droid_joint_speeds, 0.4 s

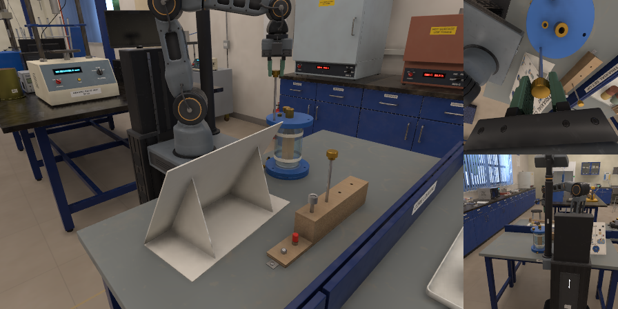R joints -51 -15 115 0 80 -80, 244 224 1205, 0 0 -100, 76 65 0, 27. Torso joints 539. Base. Camera 875 -553 1334, -68 62 -39, 68 74 -3

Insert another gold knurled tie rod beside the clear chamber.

[0.01, 0.15, 0.50, 0.00, -0.65, -0.01, 1.00, 0.000, 0.000, 0.000, 0.000]
